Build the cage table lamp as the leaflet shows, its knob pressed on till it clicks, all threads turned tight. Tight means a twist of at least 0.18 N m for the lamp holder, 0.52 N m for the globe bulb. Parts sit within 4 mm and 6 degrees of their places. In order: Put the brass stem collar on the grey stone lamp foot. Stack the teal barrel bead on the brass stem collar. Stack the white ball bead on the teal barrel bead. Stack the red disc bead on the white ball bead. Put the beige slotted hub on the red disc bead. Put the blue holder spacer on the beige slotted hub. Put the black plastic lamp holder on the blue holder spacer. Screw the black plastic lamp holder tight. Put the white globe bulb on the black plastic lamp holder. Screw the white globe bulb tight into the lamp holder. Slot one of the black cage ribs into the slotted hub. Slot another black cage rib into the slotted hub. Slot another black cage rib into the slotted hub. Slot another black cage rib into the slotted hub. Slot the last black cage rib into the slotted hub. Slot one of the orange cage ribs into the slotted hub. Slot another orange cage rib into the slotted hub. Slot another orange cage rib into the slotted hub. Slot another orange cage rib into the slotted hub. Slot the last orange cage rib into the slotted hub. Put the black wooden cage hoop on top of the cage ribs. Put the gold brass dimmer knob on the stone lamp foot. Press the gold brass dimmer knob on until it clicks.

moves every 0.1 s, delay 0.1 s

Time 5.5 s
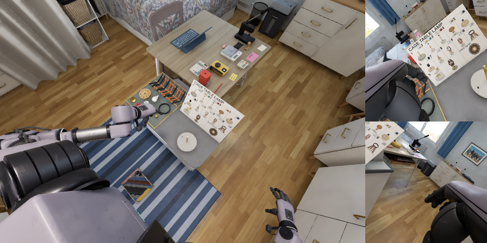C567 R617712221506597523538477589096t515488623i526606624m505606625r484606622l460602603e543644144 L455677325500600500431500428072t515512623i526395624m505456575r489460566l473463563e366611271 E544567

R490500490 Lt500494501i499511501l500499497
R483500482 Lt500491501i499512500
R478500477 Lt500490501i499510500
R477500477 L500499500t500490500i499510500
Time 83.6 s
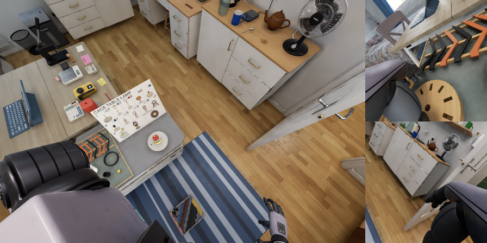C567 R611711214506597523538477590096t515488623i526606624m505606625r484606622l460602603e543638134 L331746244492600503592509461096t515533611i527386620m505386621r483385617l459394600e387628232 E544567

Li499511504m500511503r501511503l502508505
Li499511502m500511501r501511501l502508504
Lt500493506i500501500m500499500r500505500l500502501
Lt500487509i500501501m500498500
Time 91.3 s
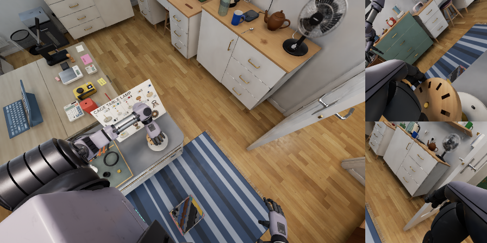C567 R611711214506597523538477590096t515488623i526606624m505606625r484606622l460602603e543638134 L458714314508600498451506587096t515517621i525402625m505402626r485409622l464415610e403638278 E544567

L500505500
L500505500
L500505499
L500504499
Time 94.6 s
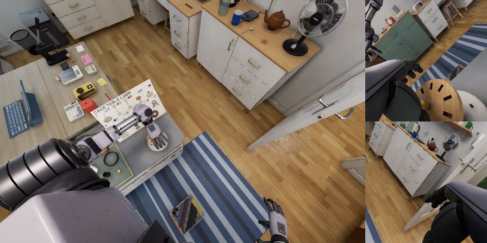C567 R611711214506597523538477590096t515488623i526606624m505606625r484606622l460602603e543638134 L458716314508600498451506587096t515532611i528376612m505374612r482375609l456381589e404639277 E544567

L500478500
L499478500
L500482500
L500489500
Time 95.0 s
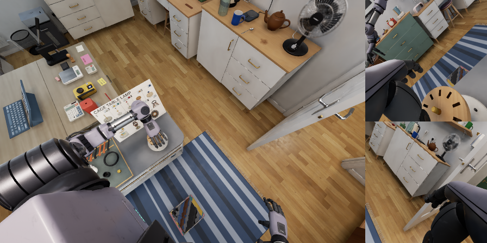C567 R611711214506597523538477590096t515488623i526606624m505606625r484606622l460602603e543638134 L458708314508600498451505587096t515532611i528376612m505374612r482375609l456381589e399635279 E544567

hold
L501499500
hold
L500500500
Li500501501
Lt500496504i499505505m500503503r501508504l500501501
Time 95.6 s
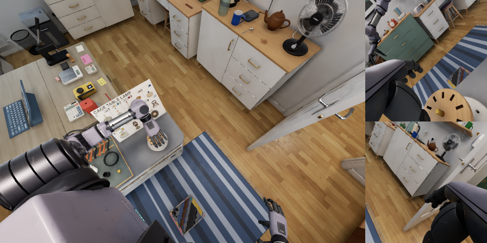C567 R611711214506597523538477590096t515488623i526606624m505606625r484606622l460602603e543638134 L458706314508600498451506587096t515532611i528376612m505374612r482375609l456381589e397634280 E544567

Lt500489508i499509508m500509507r504540507l505521514
Lt500484510i498519511m500515510r507576483l512557513
Lt500486508i499513508m500516510r506571459l516576484
Lt500490505i499509505r503541453l511558459
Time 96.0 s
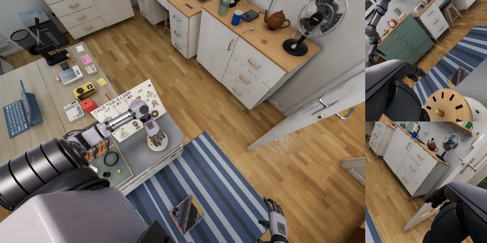C567 R611711214506597523538477590096t515488623i526606624m505606625r484606622l460602603e543638134 L458706314508600498451506587096t515520619i527389622m505385621r487437607l465421606e397634280 E544567

hold
Lr500502490
Lr500501496l500501494
L496500496499500500500t500493502i500503501m500504500l500499496
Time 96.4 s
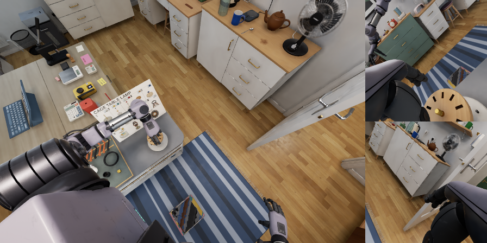C567 R611711214506597523538477590096t515488623i526606624m505606625r484606622l460602603e543638134 L458706314508600498451506587096t515513623i526396625m505393625r489460568l473463563e397634280 E544567

L488502488498500500500t500489502i499506501m500507500
L477504480497501501500t500487501i499508500m500510500
L469505473496501502500t500489500i499508499m500511500
L466506469496501502500m500511500
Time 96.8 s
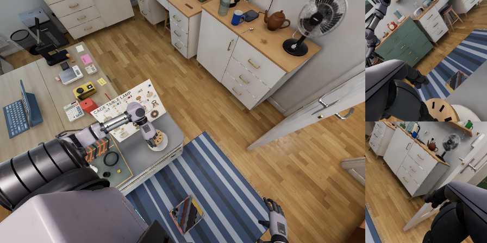C567 R611711214506597523538477590096t515488623i526606624m505606625r484606622l460602603e543638134 L451707308507600495452508587084t515502624i525405627m505402625r489460566l473462560e392631279 E544567

L462507466495501502500i500505499m500511500
L461508465494501502500t500499498i499507500m500511500
L462508466494501502500t500496499i499510500m500511500
L462509465494501501500t500492500i499511500m500511500
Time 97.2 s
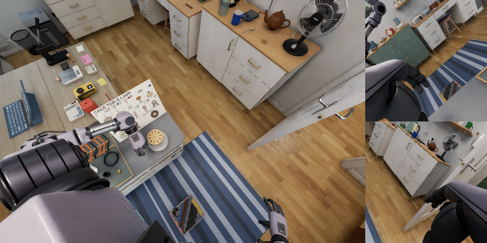C567 R611711214505597523538477590096t515488623i526606624m505606625r484606622l460602603e543638134 L435710293504599487453513587066t516495624i524412625m505416625r489460566l473462560e380621275 E544567

L462509465495500501500t499490500i499511500m500511500
L462510465495500501500t499489500i499511500m500505500
L461510466495500501500t500489500i500505500m500504500
L462510466496499501500t500501500i500501500m500501500
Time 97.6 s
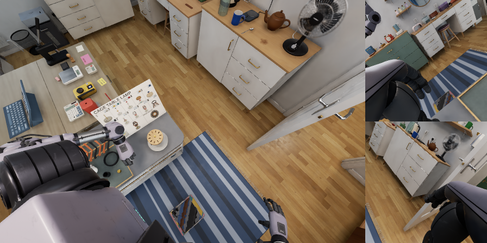C567 R611711214505597523538477590096t515488623i526606624m505606625r484606622l460602603e543638134 L419714277503598480453519586042t515484624i523426625m505427625r489460566l473462560e373614270 E544567

L461511465497499501500t501497500i500503500m500505499l500500499
L462511465497498501500t500501500i500501500m500501500
L463511465498498501500t500495500i500502500
L462511465500498501500t500494500i500503500m500501500
